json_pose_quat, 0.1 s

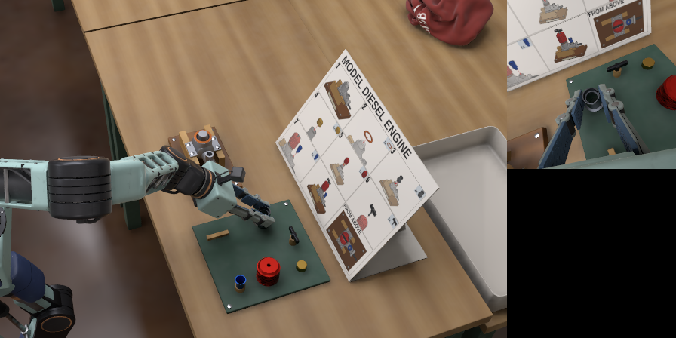R 625 30 55, 71 3 -70, 4 -100 -1, 29. Base. Camera 366 -933 1382, 15 63 -76, 98 -18 5
{"arm": {"position": [0.625, 0.030, 0.055], "rotation": [0.011, -0.922, -0.018, -0.387], "gripper": 0.029}, "base": [0.000, 0.000, 0.000]}

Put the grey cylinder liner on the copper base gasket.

{"arm": {"position": [0.619, 0.041, 0.079], "rotation": [0.014, -0.922, -0.026, -0.387], "gripper": 0.023}}
